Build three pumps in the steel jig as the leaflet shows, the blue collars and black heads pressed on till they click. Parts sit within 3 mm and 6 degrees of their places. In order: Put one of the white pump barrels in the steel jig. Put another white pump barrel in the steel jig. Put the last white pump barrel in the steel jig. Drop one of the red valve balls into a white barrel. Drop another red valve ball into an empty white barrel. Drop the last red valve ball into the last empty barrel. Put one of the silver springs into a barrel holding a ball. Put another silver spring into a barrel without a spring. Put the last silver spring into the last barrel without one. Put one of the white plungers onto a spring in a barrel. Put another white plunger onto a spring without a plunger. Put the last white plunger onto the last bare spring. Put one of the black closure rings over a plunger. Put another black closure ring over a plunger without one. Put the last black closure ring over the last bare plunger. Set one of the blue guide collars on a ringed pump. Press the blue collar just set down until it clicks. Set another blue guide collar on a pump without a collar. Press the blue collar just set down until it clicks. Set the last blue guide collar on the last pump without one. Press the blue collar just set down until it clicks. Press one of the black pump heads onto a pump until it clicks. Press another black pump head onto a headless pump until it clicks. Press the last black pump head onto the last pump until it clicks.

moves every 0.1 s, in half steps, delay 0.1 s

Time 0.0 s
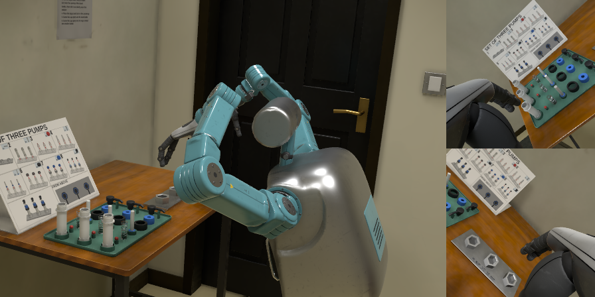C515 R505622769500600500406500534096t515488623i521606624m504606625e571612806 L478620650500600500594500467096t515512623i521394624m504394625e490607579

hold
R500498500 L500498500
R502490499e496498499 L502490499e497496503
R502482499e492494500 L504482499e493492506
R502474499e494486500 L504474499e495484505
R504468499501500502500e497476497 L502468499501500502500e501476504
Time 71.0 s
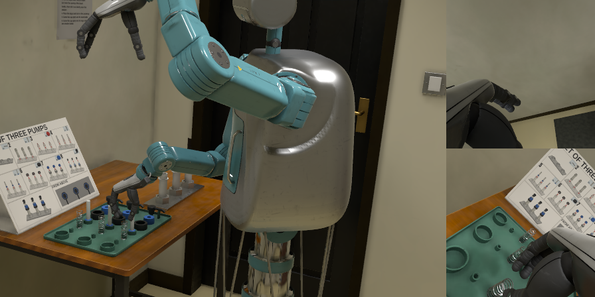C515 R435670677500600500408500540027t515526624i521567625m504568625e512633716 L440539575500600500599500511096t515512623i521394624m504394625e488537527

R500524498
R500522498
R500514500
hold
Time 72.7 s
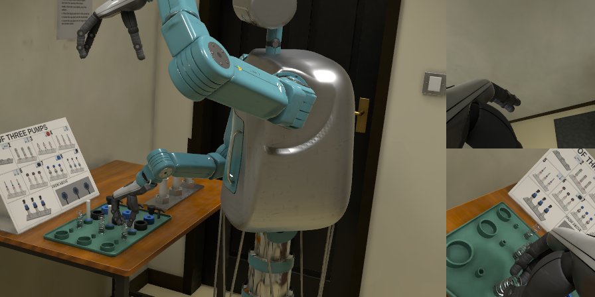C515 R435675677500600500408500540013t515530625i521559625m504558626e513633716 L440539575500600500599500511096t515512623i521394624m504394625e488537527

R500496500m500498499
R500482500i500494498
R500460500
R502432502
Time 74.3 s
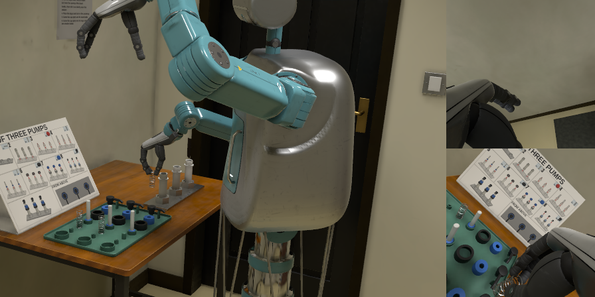C515 R451648724500600499408500540011t514532624i521558625m504559625e536615750 L440539575500600500599500511096t515512623i521394624m504394625e489537527

R534490609
R534490609
R536490609
R536488609
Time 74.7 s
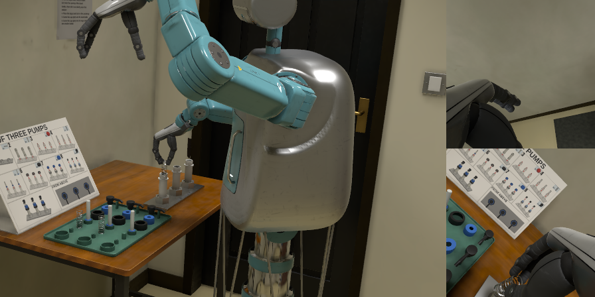C515 R458646747500600499408500540011t514532624i521558625m504559625e552603756 L440539575500600500599500511096t515512623i521394624m504394625e489537527

R534488609e539470497
R534490609e529488489
R536490607e516508483
R536492607e510502492
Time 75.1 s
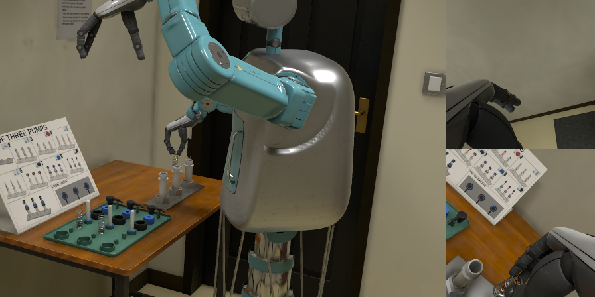C515 R466643770500600499408500540011t514532624i521558625m504559625e561597755 L440539575500600500599500511096t515512623i521394624m504394625e489537527

R534494607e498502500
R533500602e489506502
R529506591e486504508
R520516565
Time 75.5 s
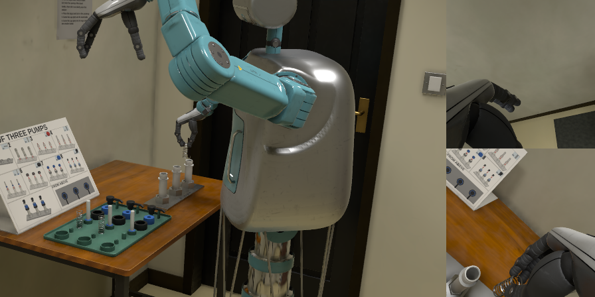C515 R473642793500600499408500540011t514532624i521558625m504559625e561598754 L440539575500600500599500511096t515512623i521394624m504394625e489537527

R513520537
R505514515t502510497
R501506504t502509498i500494498m500498499
Rt502507498i500495498
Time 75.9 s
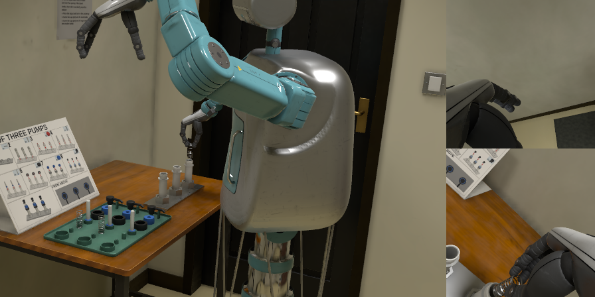C515 R477645803500600499408500540011t514532624i521558625m504559625e559598755 L440539575500600500599500511096t515512623i521394624m504394625e488537527

hold
hold
R498506502498500498500
R496512501
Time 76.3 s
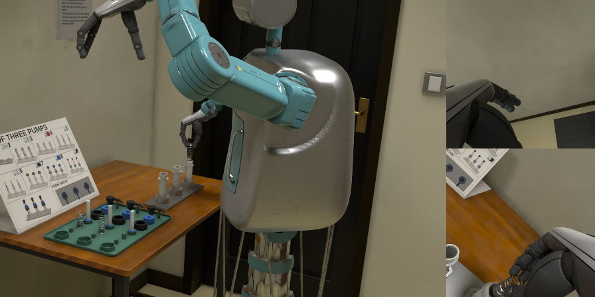C515 R477645803500600500408500540011t515532624i522558625m504559625e559598755 L440539575500600500599500511096t515512623i521394624m504394625e488537527

R496518501498500498500
R498526500
R500534500
R500540500
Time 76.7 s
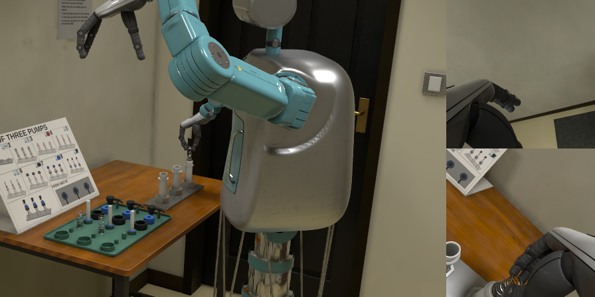C515 R476648803502600499408502540012t515532624i522558625m504559625e557599756 L440539575500600500599500511096t515512623i521394624m504394625e488537527

R500536500
R500528500
R502516500
hold
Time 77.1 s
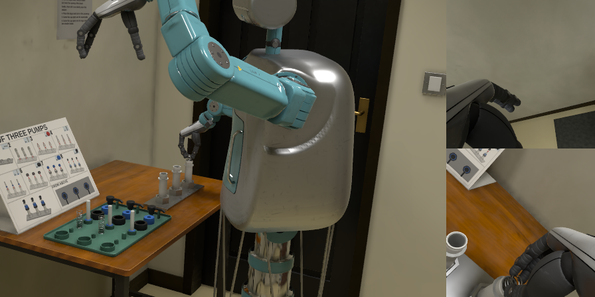C515 R476657803502600498408502540012t515532624i522558625m504559625e556602755 L440539575500600500599500511096t515512623i521394624m504394625e488537527

hold
hold
Rt501504499i500497499m500499499
Rt500499500i500499500m500499500
Ri500501500m500501500
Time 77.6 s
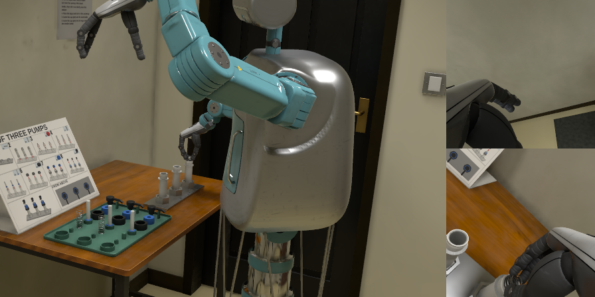C515 R476657803502600499408502540012t515532624i522558625m504559625e556602754 L440539575500600500599500511096t515512623i521394624m504394625e488537527

Rt500499500i500502500m500502500
Rt500498500i500503500m500503500
Rt500497500i500503500m500503500
Rt500497500i500504500m500505500
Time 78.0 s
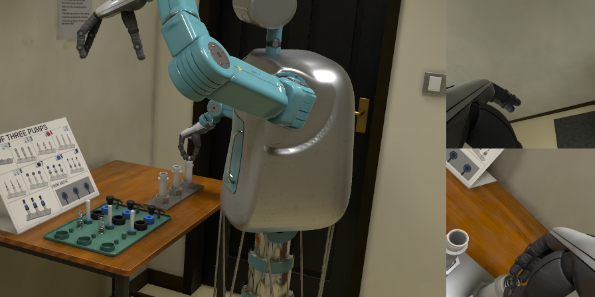C515 R476657803502600499408502540016t515530624i522560625m504561625e556602754 L440539575500600500599500511096t515512623i521394624m504394625e488537527

Rt500499500i500504500
Ri499503500
hold
R497494495
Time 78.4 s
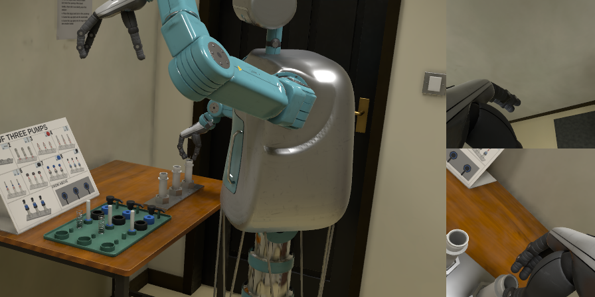C515 R476657803502600499408502540022t515527624i522564625m504565625e556602754 L440539575500600500599500511096t515512623i521394624m504394625e488537527

R493482484
R481476462t500499500i500502500m500502500
R468480435
R458488414
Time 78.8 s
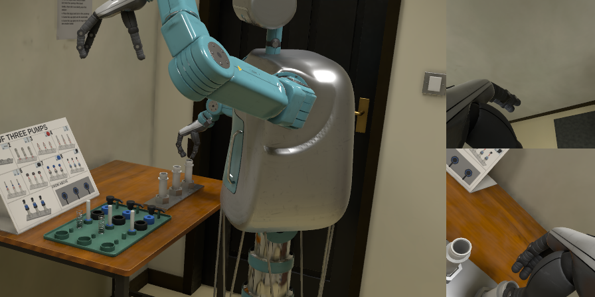C515 R474654799502600499408502540023t515527624i521566625m504566625e557602754 L441539575500600500599500511096t515512623i521394624m504394625e488537527

R453498405
R450504401
R450506401
R450508401500500502500
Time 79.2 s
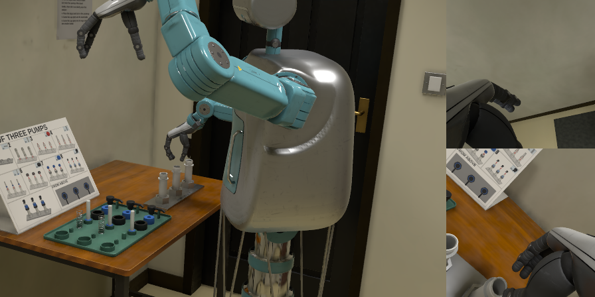C515 R464653779502600499408502540026t515527624i521567625m504567625e555606751 L441539575500600500599500511096t515512623i521394624m504394625e488537527

R450510401
R450508401
R450508401
R450508401
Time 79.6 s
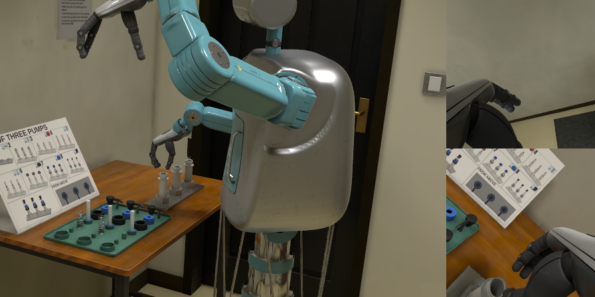C515 R453655758501600499408501540026t515527624i521567625m504567625e548615747 L441539575500600500599500511096t515512623i521394624m504394625e488537527

R450508401
R450508401
R451508399
R450508401
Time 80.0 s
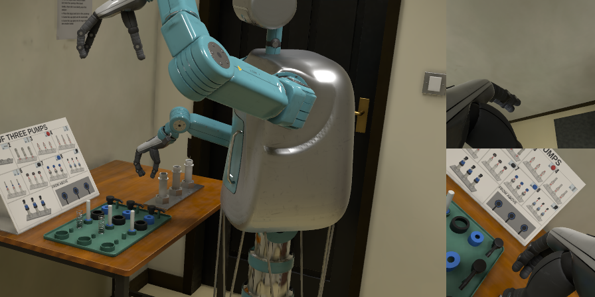C515 R443657737501600499408501540026t515527624i521567625m504567625e535623740 L440539575500600500599500511096t515512623i521394624m504394625e488537527

R452510401
R452510401
R451508399500500502500
R450510401
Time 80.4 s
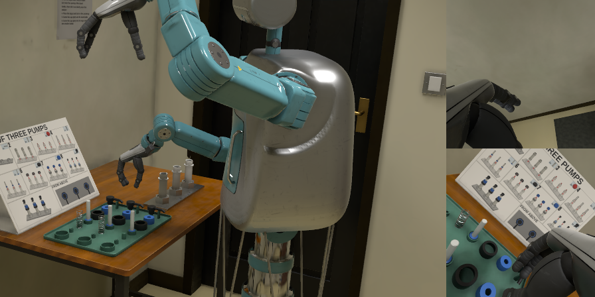C515 R433659718501600499408501540026t515527624i521567625m504567625e521630729 L440539575500600500599500511096t515512623i521394624m504394625e488537527

R450514401
R453522405502498500500
R458532414e450496462
R468538435e460492486
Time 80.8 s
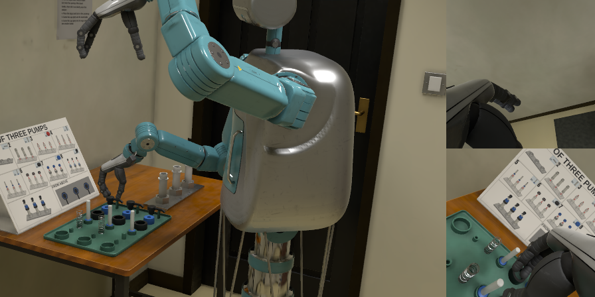C515 R421662694501600500408501540026t515527624i521567625m504567625e508633714 L440539575500600500599500511096t515512623i521394624m504394625e488537527

R482538466e476492506
R492530486498500502500e489494512
hold
R500504500
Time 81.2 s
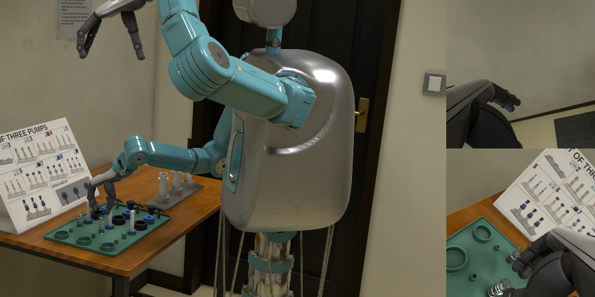C515 R417669685500600501408500540026t515527624i521567625m504567625e502631713 L440539575500600500599500511096t515512623i521394624m504394625e488537527

hold
hold
hold
R500510500
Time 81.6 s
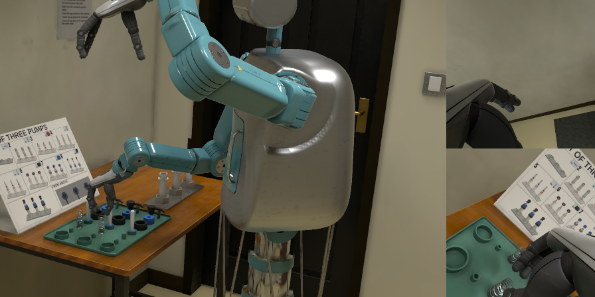C515 R417670685500600500408500540026t515527624i521567625m504567625e502631713 L440539575500600500599500511096t515512623i521394624m504394625e489537527

R502520500
R502524500
R500522500
R500514500
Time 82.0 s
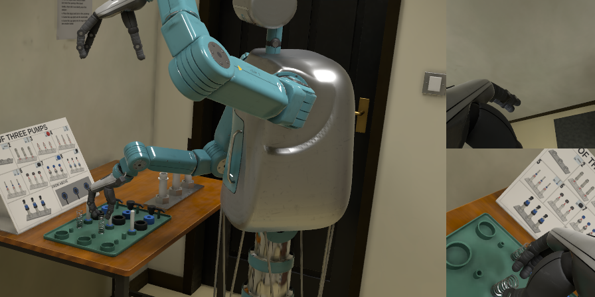C515 R417673685500600500408500540026t515527624i521567625m504567625e503632713 L440539575500600500599500511096t515512623i521394624m504394625e489537527

hold
hold
Rt500503500i500497500m500498500
Rt500505500i500495500m500496500
Rt500505500i500495500m500496500
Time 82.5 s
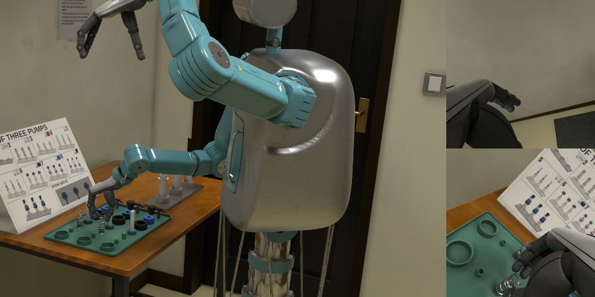C515 R417675685500600500408500540023t515528624i521566625m504566625e503632713 L440539575500600500599500511096t515512623i521394624m504394625e489537527

Rt500505500i500495500m500495500
Rt500504500i500495500m500495500
Rt500499500i500497500m500495500
Rt500499500i500500499m500495500
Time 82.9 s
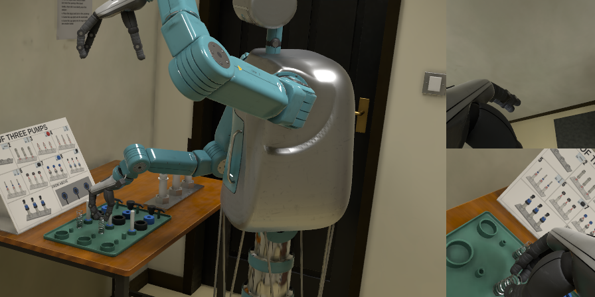C515 R417675685500600500408500540014t515532625i521561626m504561625e503632713 L440539575500600500599500511096t515512623i521394624m504394625e489537527

Rt501503499i500498499m500501500
Rt501508498i500496499m500501500
Rt501511497i500494499m500500499
R500496500t501509498m500498499
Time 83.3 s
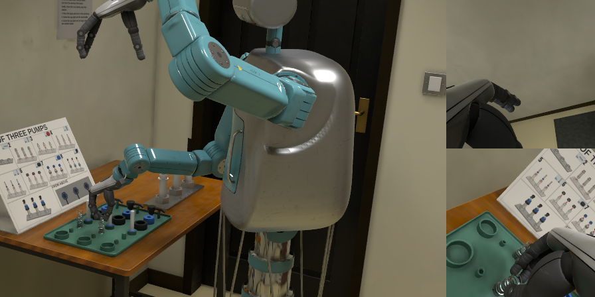C515 R417675685500600500408500540013t515533624i521560626m504560625e503632713 L440539575500600500599500511096t515512623i521394624m504394625e489537527

R500482500t501507498i499493498m500497499
R500460500
R502432502
R504412509t501508498
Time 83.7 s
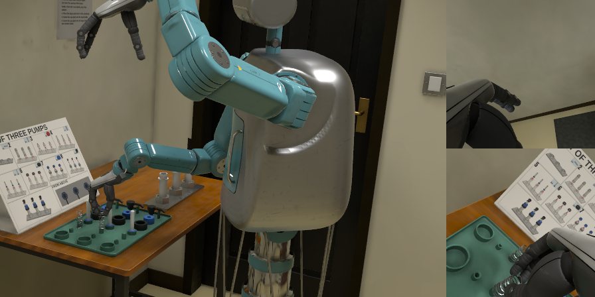C515 R417669685500600500408500540012t515533624i521560626m504559625e502632713 L440539575500600500599500511096t515512623i521394624m504394625e489537527

R516412534
R531426561t501510498i500493498e508492551
R543452582t501511497i500492497e530490567
R549474593e551488573
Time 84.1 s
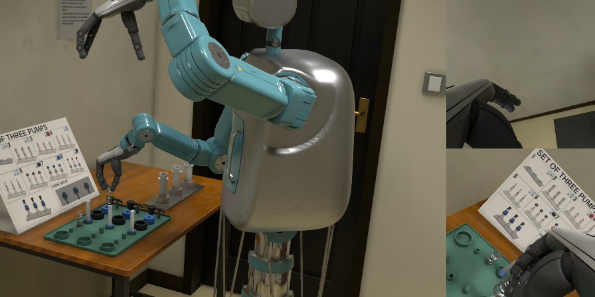C515 R420653692499600500408500540011t515533624i521560626m504559625e502630719 L440539574500600500599500511096t515512623i521394624m504394625e489537527

R552486600m500497498e563484575
R552488600
R552488600
R552486600
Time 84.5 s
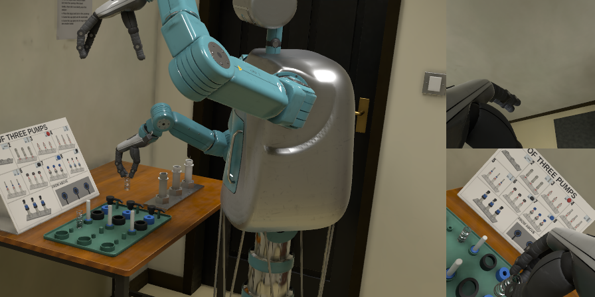C515 R433648715500600500408500540011t515533624i522559625m504559625e515627734 L440539575500600500599500511096t515512623i521394624m504394625e489537527

R552486600
R550488599
R550488599
R552486600
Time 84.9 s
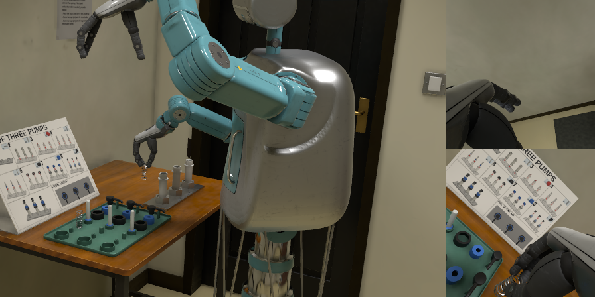C515 R444646736500600499408500539011t515533624i522559625m504559625e532619747 L440539575500600500599500511096t515512623i521394624m504394625e489537527

R552486600
R552488600
R552490600
R550492599
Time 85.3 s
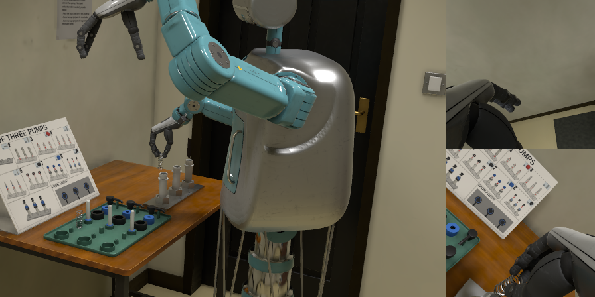C515 R454643755500600499408500539011t515533624i522559625m504559625e547611751 L441539575500600500599500511096t515512623i521394624m504394625e489537527

R549498595
R544504586
R533514561
R520520534
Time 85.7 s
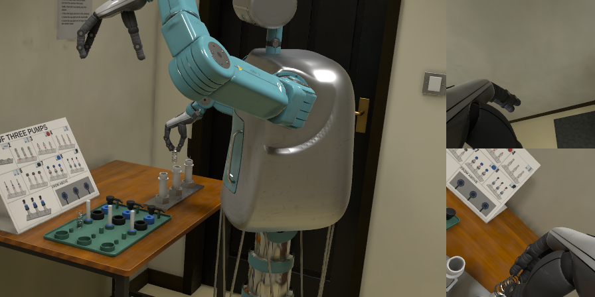C515 R464642775500600499408500540011t515533624i522559625m504559625e556605751 L441539575500600500599500511096t515512623i521394624m504394625e489537527

R507516516
hold
hold
R500500498
hold
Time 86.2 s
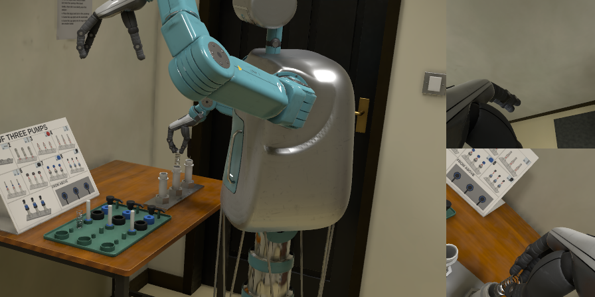C515 R466645780500600500408500540011t515533624i522559625m504559625e558605751 L440539575500600500599500511096t515512623i521394624m504394625e489537527

hold
R498504500498500500500
R498508502496500497500
R498512502494500497500
R500518500494500499500
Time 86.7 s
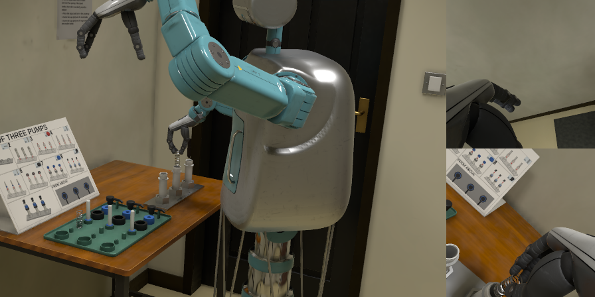C515 R466646780501600498408501540011t515533624i522559625m504559625e557605751 L441539575500600500599500511096t515512623i521394624m504394625e489537527

R500530500
R500540500
R500542500
R500536500
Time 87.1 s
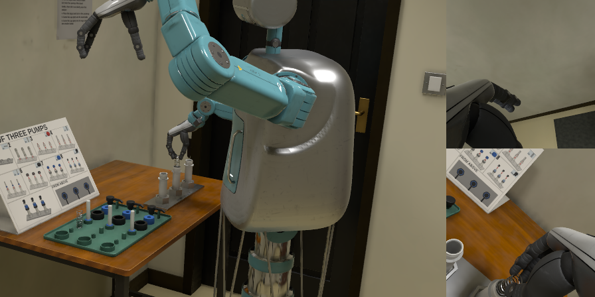C515 R466651780501600496408503540011t515533624i522559625m504559625e556606750 L441539575500600500599500511096t515512623i521394624m504394625e489537527

R500522500t501510497i499491497m501498500
hold
hold
hold
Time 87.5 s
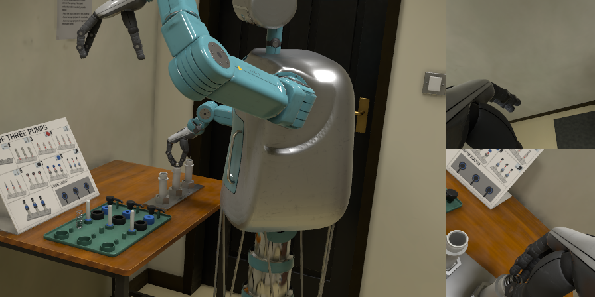C515 R466657780501600496408503540011t514533624i522559625m504560625e556608749 L440539575500600500599500511096t515512623i521394624m504394625e489537527

Rt501505499i499496499m500499500
Rt500501500i500501500m499500500
Rt500499500m500501500
Rt500499500i500501500m500502500
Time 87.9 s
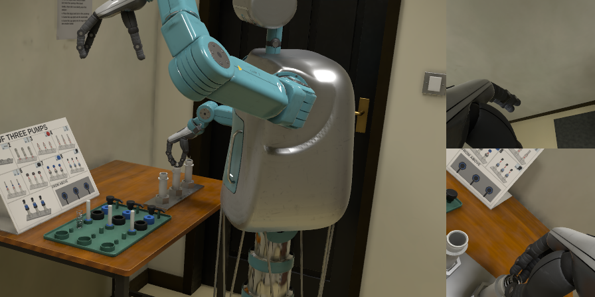C515 R466657780501600496408503540012t514532625i521560626m504560626e556608749 L440539575500600500599500511096t515512623i521394624m504394625e489537527

Rt500498500i500502500m501503500
Rt500497500i500503500m500503500
Rt500496500i500504500m500504500
Rt501497500
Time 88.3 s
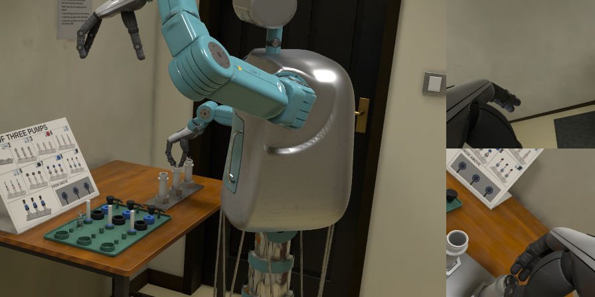C515 R466657780501600496408503540017t514530625i522562626m505563626e556608749 L440539575500600500599500511096t515512623i521394624m504394625e489537527

hold
Rt501500500
R495494495
R489482486
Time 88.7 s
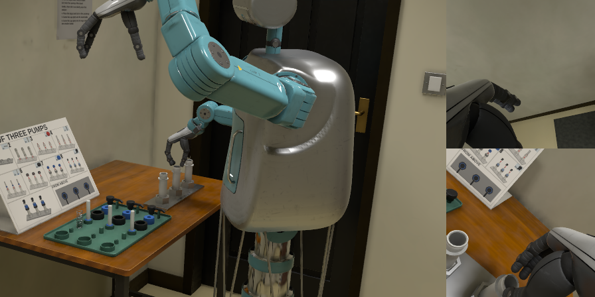C515 R466657780501600496408503540023t515528625i522565626m504566626e556608749 L440539575500600500599500511096t515512623i521394624m504394625e489537527

R474476466t500499500i500502500m500501500
R455480440
R440490423
R431498413502500500500
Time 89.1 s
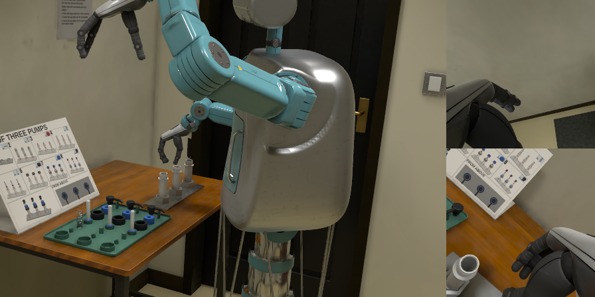C515 R461653773501600496408503540024t515527625i522567626m504567626e553610749 L441539575500600500599500511096t515512623i521394624m504394625e489537527

R430504411
R430508409
R432510409
R432510409502500500500
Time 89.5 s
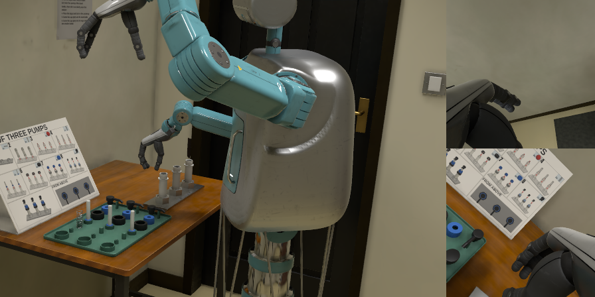C515 R444654751501600497408502540025t515527625i522567626m504567626e540617748 L441539575500600500599500511096t515512623i521394624m504394625e488537527

R430510411
R430510411
R432510411
R432512409500500502500
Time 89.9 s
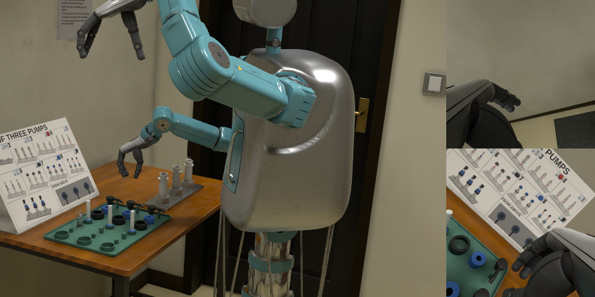C515 R429657732501600498408502540025t515527625i522567626m504567626e522624741 L440539575500600500599500511096t515512623i521394624m504394625e489537527

R432510409502500502500
R430510409
R430512411
R432516411502498500500
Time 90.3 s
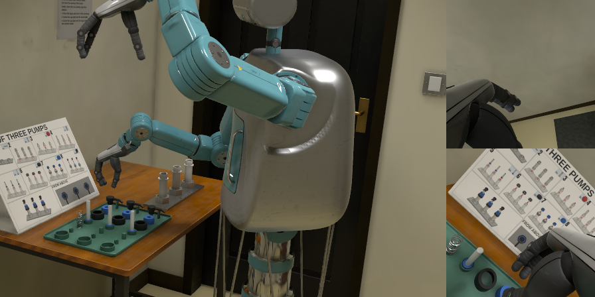C515 R416659715501600499408501540025t515527625i522567626m504567626e506628728 L441539575500600500599500511096t515512623i521394624m504394625e489537527

R435524414
R442534423
R456540443500500502500
R474540466e482494478
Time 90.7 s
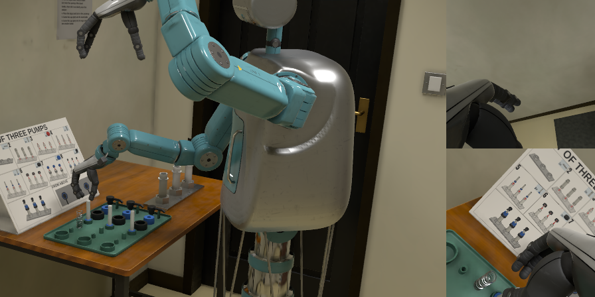C515 R402664697501600500408501539025t515527625i522567626m504567626e492627713 L440539575500600500599500511096t515512623i521394624m504394625e489537527

R491530486e492496498
R498516498
hold
hold
